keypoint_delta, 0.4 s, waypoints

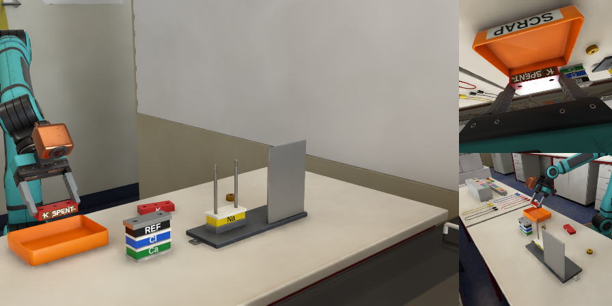R -376 424 1196, 42 77 -48, 76 0 65, 87. Camera 521, 0 25 97, 100 0 0

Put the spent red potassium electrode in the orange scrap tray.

R500516500507501507491501495
